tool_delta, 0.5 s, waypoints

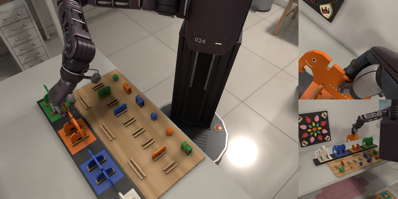R -252 575 402, 3 99 -10, -78 -4 -62, 1, tips 13 32 105, 20 46 106, 5 45 106, -8 35 47, -18 35 43. Base. Camera 1536, -1 79 62, 100 1 0

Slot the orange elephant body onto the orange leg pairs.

R477506541500499500499t501512495i499493498m500493497r500499501l500500500 B500500500
